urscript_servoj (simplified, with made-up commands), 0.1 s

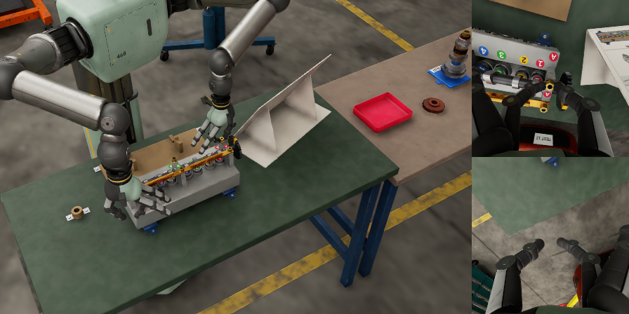R joints 127 46 -131 88 -77 25 71, 576 -375 320, 1 1 -100, 58 81 1, 20, tips 0 -19 145, 23 103 129, 0 18 147, -23 103 129. L joints 102 28 -115 122 -68 -1 85, 417 114 163, 0 -1 -100, 11 99 -1, 10, tips 0 14 145, 23 -103 128, 0 -14 145, -23 -104 128. Torso joints 857. Base. Camera 1395 -801 1438, -49 49 -72, 71 70 0
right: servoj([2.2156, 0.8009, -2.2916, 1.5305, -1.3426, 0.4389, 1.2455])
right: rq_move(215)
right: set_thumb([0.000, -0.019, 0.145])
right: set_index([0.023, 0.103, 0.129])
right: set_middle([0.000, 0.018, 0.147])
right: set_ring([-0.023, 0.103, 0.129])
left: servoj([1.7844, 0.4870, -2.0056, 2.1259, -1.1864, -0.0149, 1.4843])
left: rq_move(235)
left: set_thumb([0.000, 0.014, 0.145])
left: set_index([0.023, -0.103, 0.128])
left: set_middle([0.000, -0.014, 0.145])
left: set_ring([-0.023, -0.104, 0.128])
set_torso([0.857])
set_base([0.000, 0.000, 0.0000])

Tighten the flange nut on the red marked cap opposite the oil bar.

right: servoj([2.2168, 0.8017, -2.2915, 1.5317, -1.3434, 0.4390, 1.2457])
right: rq_move(214)
right: set_thumb([0.000, -0.019, 0.144])
right: set_middle([0.000, 0.019, 0.147])
left: servoj([1.8187, 0.4721, -2.0446, 2.1279, -1.1493, 0.0026, 1.0476])
left: rq_move(255)
left: set_thumb([0.000, 0.008, 0.143])
left: set_middle([0.000, -0.008, 0.143])
set_base([0.000, 0.000, 0.0001])
